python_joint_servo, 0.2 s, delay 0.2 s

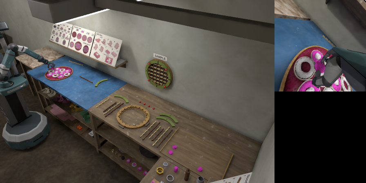R joints -92 32 107 4 0, 26 586 56, 0 0 -100, -4 100 0, 20, tips 17 22 106, 17 71 108, 7 45 63. Torso joints 514. Base. Camera 2382 -613 1393, -49 64 -59, 80 60 -1
arm.servo_j([-1.604, 0.556, 1.867, 0.070, -0.007])
arm.gripper.move(0.020)
arm.move_thumb(0.017, 0.022, 0.106)
arm.move_index(0.017, 0.071, 0.108)
arm.move_middle(0.007, 0.045, 0.063)
torso.move(0.514)
base.move(0.000, 0.000, 0.000)

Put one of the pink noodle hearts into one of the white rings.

arm.servo_j([-1.652, 0.577, 1.867, 0.054, 0.002])
arm.gripper.move(0.005)
arm.move_thumb(0.017, 0.028, 0.104)
arm.move_index(0.018, 0.065, 0.106)
arm.move_middle(0.007, 0.045, 0.064)
